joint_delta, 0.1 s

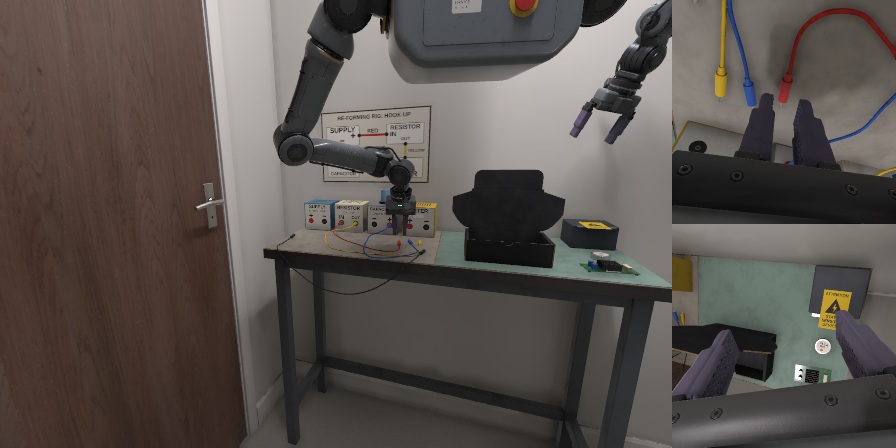R joints 39 124 -67 136 -31 7 -67, 288 -457 347, 37 20 -91, 1 -98 -21, 94. L joints 19 33 -66 105 -45 -68 107, 335 92 54, 29 -3 -96, 9 100 0, 22. Torso joints 714. Base. Camera -731 231 324, 97 7 -22, 7 -100 -3

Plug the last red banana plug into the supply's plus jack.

L523501451462571531466500 B500500500
